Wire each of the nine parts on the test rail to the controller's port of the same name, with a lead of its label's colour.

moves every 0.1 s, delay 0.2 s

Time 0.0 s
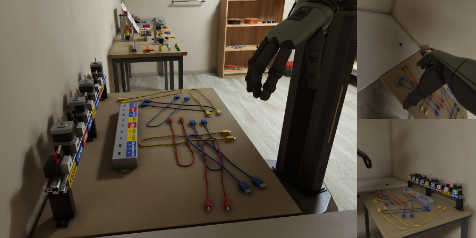C525 R559545392500600500409500459115t519487648i527625649m505626650r484626645e602526484

hold
Rm500498500
Ri497500500m500477498r500488501
Ri495500500m501448482r500451492
Ri493500499m502437455r502430465
Rm502456450r503442438
Rm502482466r503475446
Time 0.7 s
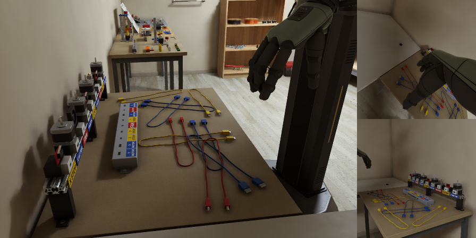C525 R559545392500600500409500459105t519487648i524625649m505597645r484605646e602526484

Rr501496472
Rm500498492r500500492
Ri500501500m500499494
R497500503499502500500t500503501i500497500m500500496r500500499
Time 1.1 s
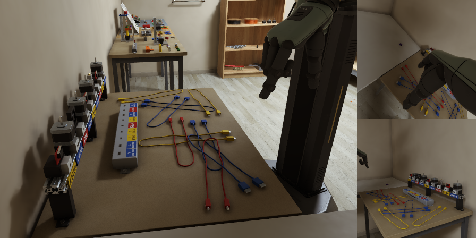C525 R559545392500600500409500459081t520487647i520621650m508553595r486549582e602526484

R491501509499505500500t500507501i500493500
R483503516498509499500t500510501i500491500
R476505523497512499500t500511500i500491500
R469507531496516499500t500510500i500490500
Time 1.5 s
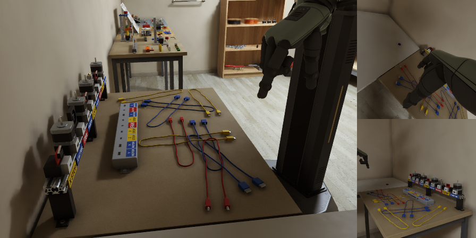C525 R557545393500600499407500462075t520490648i520616650m508552589r487548580e601527485

R462507538494520498500t500510500i500490498
R459507541494522498500t500510500i500490492
R458508541494523499500t500510495i501490486
R458508541494523499500t500511488i502491484
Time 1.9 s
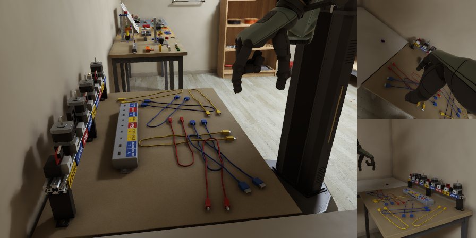C525 R544548406502600492401500486055t520504649i520603650m508553589r487548580e597531492

R459508541495522499500t501509484i502491489
R459507540495522499500t502507486i502491495
R459508541494523499500t502507491i501491499
R459508541494523499500t501509496
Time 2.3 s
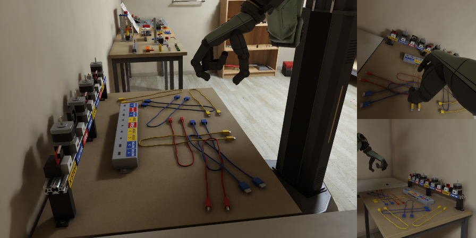C525 R525551424500598482402503520033t521519637i522589632m508553589r487548580e592534500

R459508541495522498500t500510499i500495500
R459508540495522498500i501495500
R459508539494523499500t500506500
R460507538494522500500t500501500i500498500
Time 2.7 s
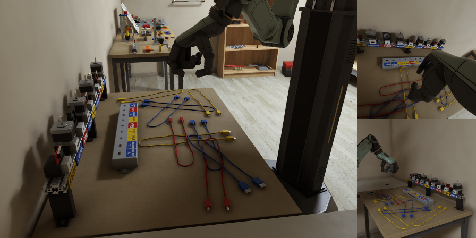C525 R507555441495596474415510551018t522529629i523580631m508553589r487548580e585535506

R462507538495521500500t500501500
R468506533496518499500t500502500
R475504525496514499500t500501499i500498499
R483502517497509500500t501505497i501494497m500500497r500500497
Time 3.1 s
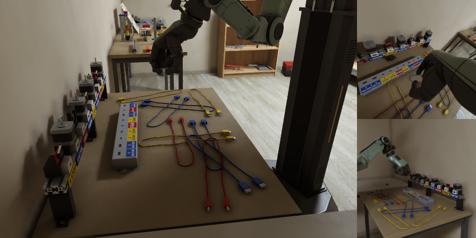C525 R488558458487594468437517576012t522534629i523577631m508553589r487548580e577533510

R491502510499505501500t500500499i500499500m500500501r501500500
R496501504500503501500t500500501i500502501m500500501r500500501
R499500501
Rt500500501
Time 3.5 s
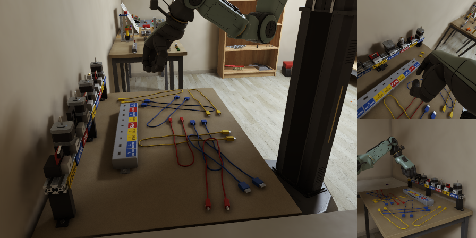C525 R480560466482592466449521583006t523537627i524573629m508552588r487548578e573532512

R500500500
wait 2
R500500500
R500504500e499504500
R500511500e499511500
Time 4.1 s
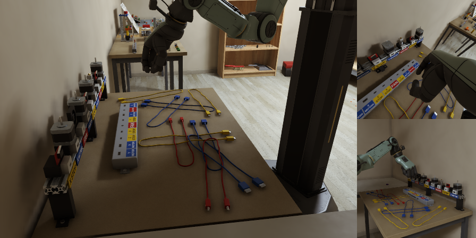C525 R479560467482592466450521584009t522536629i524576630m508552589r487548580e572532512

R500518500e499517500
R500524500e500520501
R500525500e501521501
R500522501e500520500
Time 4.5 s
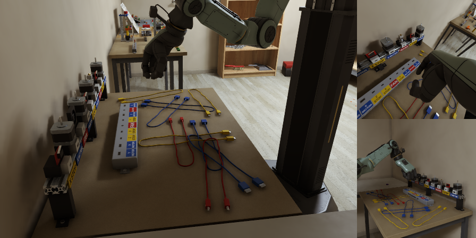C525 R479566467482592466450521584009t522536629i524576630m508552589r487548580e573536512

R500519501e499519500
R500518500e499519500
R500519500e499519499
R500519500e499519499
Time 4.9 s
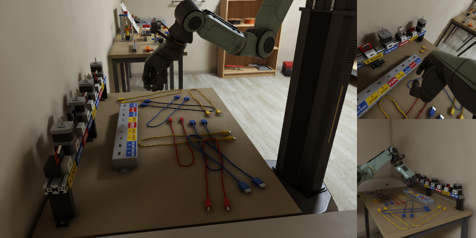C525 R479576467482592466450521584009t522536629i524576630m508552589r487548580e573545512

R500519500e499519500
R500519500e499519500
R500519500e499519499
R500515500e498519499
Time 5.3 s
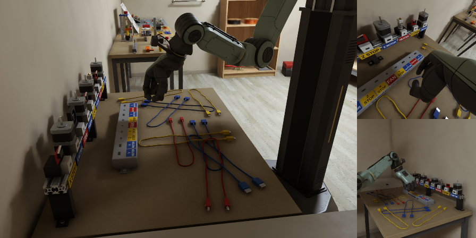C525 R479584467482592466450521584009t522536629i524576630m508552589r487548580e573554512

R500508500e498514498
hold
hold
hold
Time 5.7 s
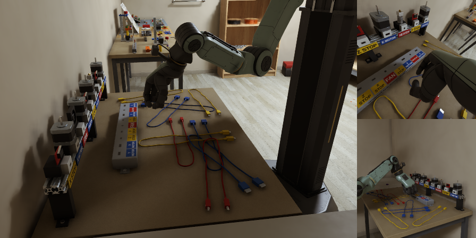C525 R479590467481592466450521584009t522536629i524576630m508552589r487548580e572562512

hold
hold
R496501507
R492502516501499500500
R486502526502498501500
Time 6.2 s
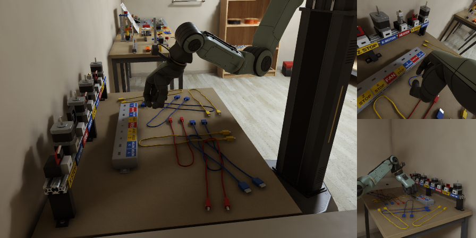C525 R479590467482592466450521584009t522536629i524576630m508552589r487548580e572562512

R482501535502498502500
R478500545503497503500
R474499552504497504500
R474501555504497504500
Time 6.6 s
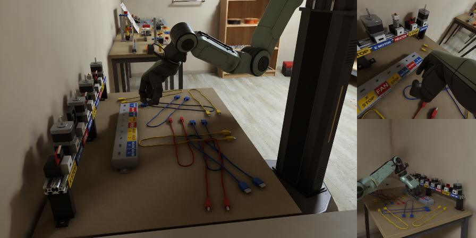C525 R473590477481593468448518583009t522536629i524576630m508552589r487548580e571563517

R474505555504497504500
R476511551504497504500
R478515545505497505500
R483517535505498505500
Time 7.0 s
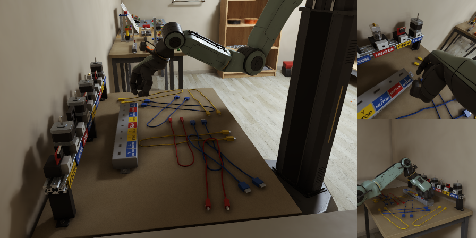C525 R462591501478593472443511581009t522536629i524576630m508552589r487548580e570565526

R488515525504499504500
R493509515503500503500
R497505507502500502500
hold
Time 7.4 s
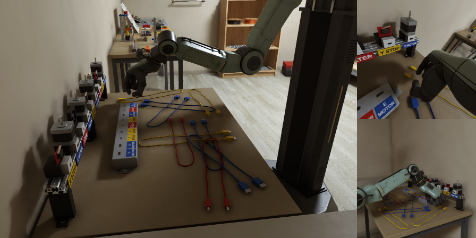C525 R453598518474594477439503579009t522536629i524576630m508553589r487548580e570566532

R500501500
hold
hold
hold
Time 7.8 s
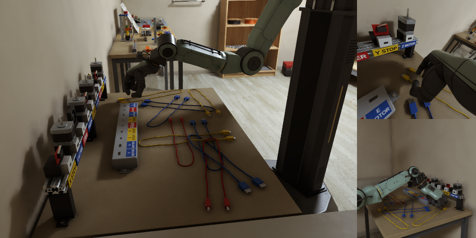C525 R452599519472594478439500579009t522536629i524576630m508553589r487548580e571567533

R494502496500499500500
R489504492500497500500
R486504490500496501500
R488505491499496501500
R493507494
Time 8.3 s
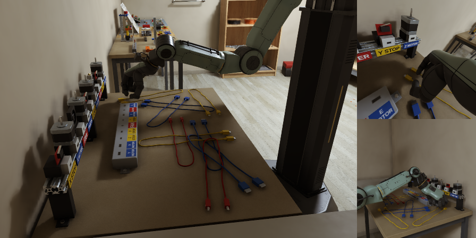C525 R450600518473594478437500578009t522536629i524576630m508553589r487548580e569566532

R497509496
R502507495
R505503494
R506501493
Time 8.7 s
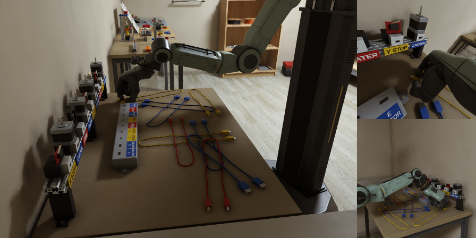C525 R447603515473593476435500576009t522536629i524576630m508553589r487548580e567564532

R506501493
R506501493
R506501494
R505502498
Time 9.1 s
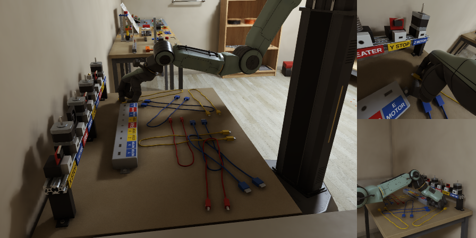C525 R449604512472593476435500576009t522536629i524576631m508553589r487548580e569565531

R503502502t500502500i500498500
R501502503t500505500i500495500
R501503503
Ri501495500
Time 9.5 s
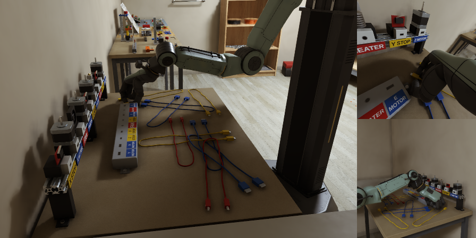C525 R451605511473593476435500576008t522537629i524576631m508553589r487548580e570566531

Ri501495500
Rt500497500i500499500
Rt500506496i501493496m500500498r500500498
Rt502515492i503486491m500500496r500500496
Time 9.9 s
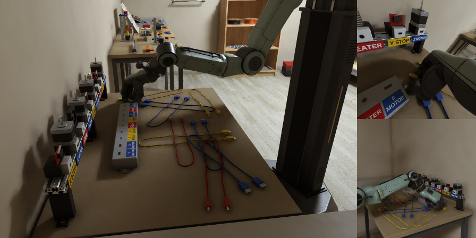C525 R451605511472593476435500576001t523541629i525570631m508553589r487548580e571566531

Rt503521488i504481487
Rt503518490i503483489m500500496r500500496
Rt502515493i501484491m500500496r500500497
Rt502511495i502488494m500500496r500500497
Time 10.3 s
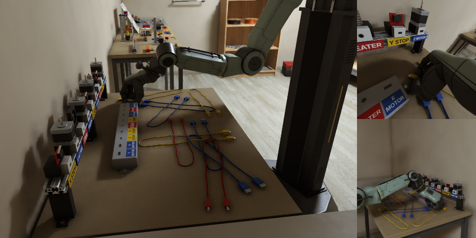C525 R451606511473593476435500576000t523542627i526569630m508553586r487549576e571567531

Rt501509496i500490495m500500496r500501497
Rm500500496r500501497
Rm500500496r500501497
hold
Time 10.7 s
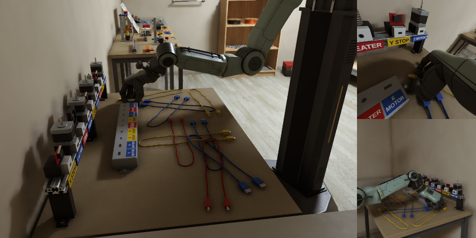C525 R451605511473593476435500576000t522542628i525569631m508553581r487549572e571566531

Rm500501498r500501497
R500500500
R502494499t502508497i502492496m500501499r500501498
R506486498r500501499
